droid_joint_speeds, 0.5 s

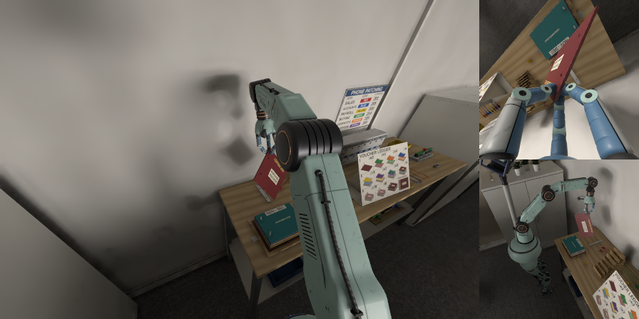R joints 15 36 50 -10 98 -39, 546 -186 368, -18 -14 -97, 89 39 -22, 0, tips 0 -12 145, 5 3 145, -4 3 146. Torso joints 318. Base. Camera 49 174 738, 75 -33 -57, -40 -91 0

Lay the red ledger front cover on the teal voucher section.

[-0.24, 0.10, 0.12, -0.41, 0.20, -0.22, 0.71, 0.000, 0.000, 0.000, 0.000, 0.000, 0.000, 0.000, 0.000, 0.000, 0.000, 0.000, 0.000, 0.000]
